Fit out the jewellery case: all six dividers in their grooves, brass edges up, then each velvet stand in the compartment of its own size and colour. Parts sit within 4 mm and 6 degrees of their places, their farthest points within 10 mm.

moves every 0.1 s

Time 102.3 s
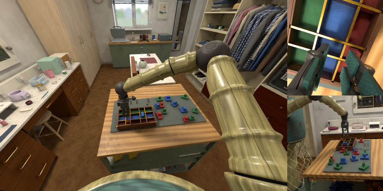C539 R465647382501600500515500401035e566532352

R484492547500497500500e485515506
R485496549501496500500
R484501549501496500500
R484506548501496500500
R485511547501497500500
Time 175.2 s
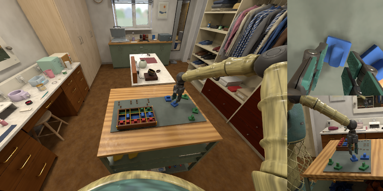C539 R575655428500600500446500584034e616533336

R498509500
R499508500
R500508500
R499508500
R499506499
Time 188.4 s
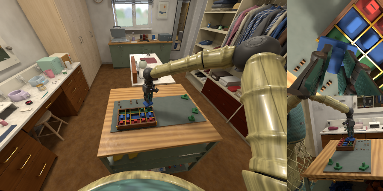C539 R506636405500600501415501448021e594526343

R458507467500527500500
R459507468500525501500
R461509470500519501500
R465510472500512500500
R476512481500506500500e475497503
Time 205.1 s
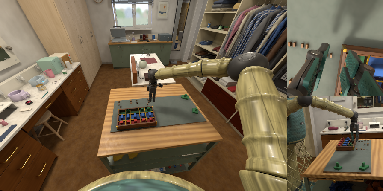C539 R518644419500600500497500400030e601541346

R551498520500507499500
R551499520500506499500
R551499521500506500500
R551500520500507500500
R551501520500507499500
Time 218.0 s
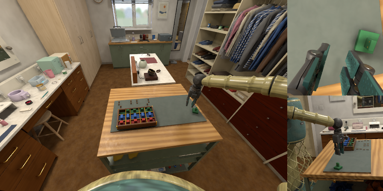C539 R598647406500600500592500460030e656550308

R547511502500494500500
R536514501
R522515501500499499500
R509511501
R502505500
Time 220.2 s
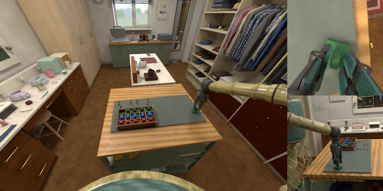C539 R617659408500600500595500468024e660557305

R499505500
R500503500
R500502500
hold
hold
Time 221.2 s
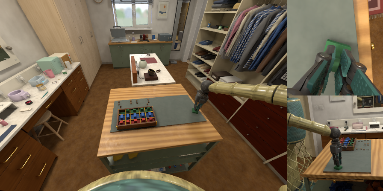C539 R618661407500600501595500468011e660557305

hold
R499490500
R498480500
R494466500
R488458499
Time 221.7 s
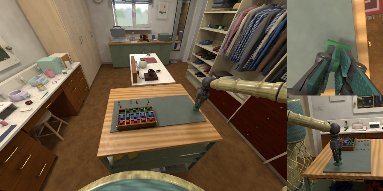C539 R617653407500600501595500468011e660554303

R475459498499501500500
R462467497499502500500
R452479497499503500500
R448488497500505500500
R446493497500508500500
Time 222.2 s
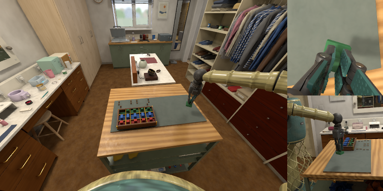C539 R596638406500600501593500463011e655545308

R445494497500510500500
R445495497500511501500e480493521
R445495496500512501500
R446496496500513501500
R446496496500513500500
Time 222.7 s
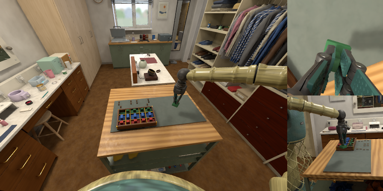C539 R564636404500600501581500442011e642540319

R445496496500513500500
R445497496500513500500
R446498497500513501500
R446499497500513501500
R446500496500513501500
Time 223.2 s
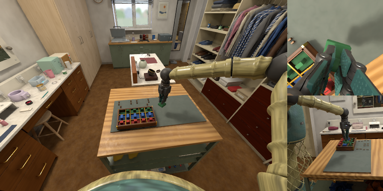C539 R538635402500600500566500425011e625535332

R446501496500513500500
R446501496500513500500
R445501496501513500500
R445502497501513501500
R445503496500513501500
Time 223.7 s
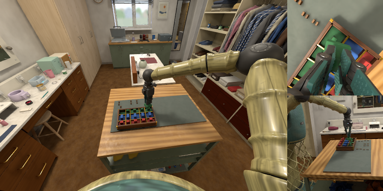C539 R506636400501600500544500410011e603532343

R446504496500514500500
R447504497500513500500
R446504497501512500500
R446504496501512501500
R446504496500511501500
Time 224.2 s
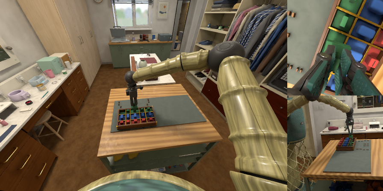C539 R476638398501600500521500402011e578532350

R446505496500508500500
R449507497501505500500
R454509496501504501500
R469511497
R484512499
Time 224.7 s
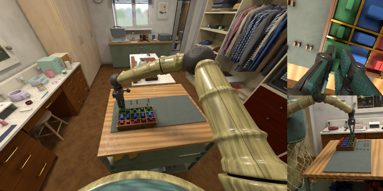C539 R454643396501600501513500401011e556537354

R495508500
R499502500500500500500
hold
hold
R500500500
hold
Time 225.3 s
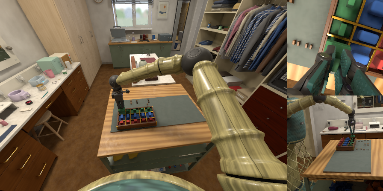C539 R453644396501600501513500401011e554539354

R501500500
R501500500
R501500500
hold
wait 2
R500503500
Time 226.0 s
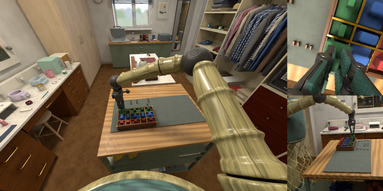C539 R453644396501600501513500401011e554539354

R500506500
R500508500
R500509500
R500510499
R500509499
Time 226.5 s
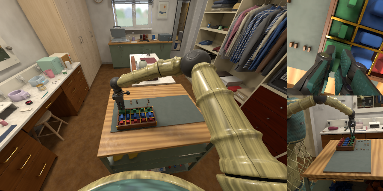C539 R453649396501600501513500401011e553541355

R500508500e497501500
R500508500
R499510500
R500513500
R501513500
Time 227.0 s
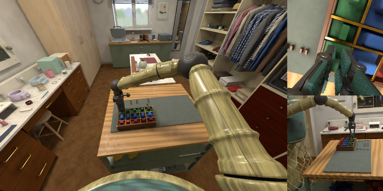C539 R453654396501600501513500401011e552543355

R500511500
R500508499
R500505499
R500502500
R500501500
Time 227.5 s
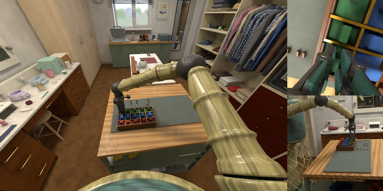C539 R453658396501600501513501401011e551546356

hold
hold
R500501500500499500510
R500501500500500500509
hold
hold
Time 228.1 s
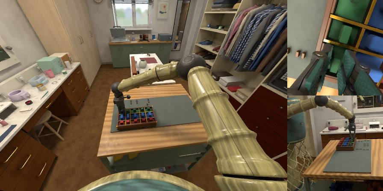C539 R453658396501600501513501401020e551546356

R500494500
R500486500
R500474497500500500540
R501463491
R502458482
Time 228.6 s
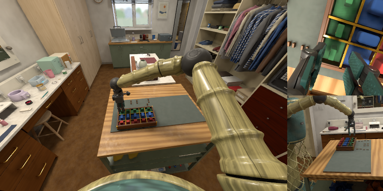C539 R454646394501600501513501401054e554539354

R503459470
R503465463
R503470460e510469487
R503478465e507475489
R503485474e506484493
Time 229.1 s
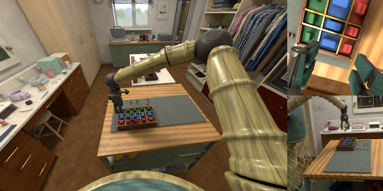C539 R456629375501600502513501401060e560523348

R502492485e503493497
Re501498499
R499500499
hold
hold
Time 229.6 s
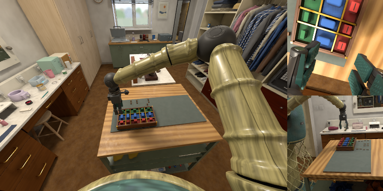C539 R456628373501600501513501401060e561521347

hold
hold
hold
hold
hold
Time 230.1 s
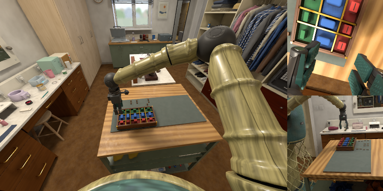C539 R456628373501600501513501401060e561521347

hold
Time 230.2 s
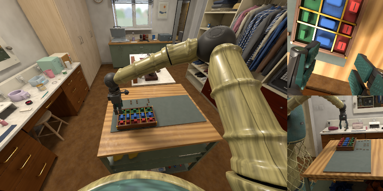C539 R456628373501600501513501401060e561521347

hold
hold
hold
hold
hold
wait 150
done
